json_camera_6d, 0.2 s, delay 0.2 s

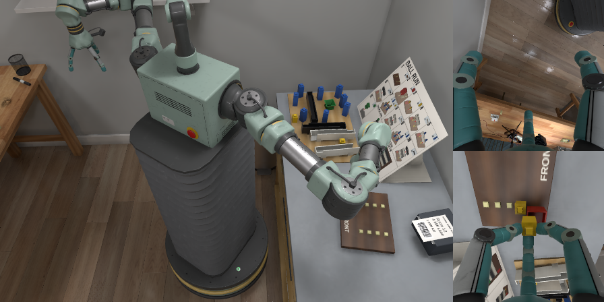R 457 115 1249, 6 68 73, -79 -41 45, 13, tips 0 -18 145, 16 10 146, -5 3 144. L -577 -376 1529, 7 64 76, 81 41 -42, 142, tips 0 82 147, 71 -41 147, -71 -41 147. Base. Camera 1170, -7 -64 -77
{"right": {"position": [0.457, 0.115, 1.249], "rotation": [-0.605, 0.607, -0.516, -0.794, -0.408, 0.450], "gripper": 0.013, "thumb": [0.000, -0.018, 0.145], "index": [0.016, 0.010, 0.146], "middle": [-0.005, 0.003, 0.144]}, "left": {"position": [-0.577, -0.376, 1.529], "rotation": [0.582, -0.648, 0.491, 0.810, 0.411, -0.418], "gripper": 0.142, "thumb": [0.000, 0.082, 0.147], "index": [0.071, -0.041, 0.147], "middle": [-0.071, -0.041, 0.147]}, "base": [0.000, 0.000, 0.000]}

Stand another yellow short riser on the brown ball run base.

{"right": {"position": [0.457, 0.207, 1.189], "rotation": [-0.616, 0.594, -0.518, -0.785, -0.409, 0.465], "gripper": 0.000, "thumb": [0.000, -0.009, 0.142], "index": [0.008, -0.001, 0.141], "middle": [-0.003, 0.002, 0.143]}, "left": {"position": [-0.577, -0.376, 1.529], "rotation": [0.582, -0.648, 0.490, 0.810, 0.411, -0.418], "gripper": 0.142, "thumb": [0.000, 0.082, 0.147], "index": [0.071, -0.041, 0.147], "middle": [-0.071, -0.041, 0.147]}, "base": [0.000, 0.000, 0.000]}
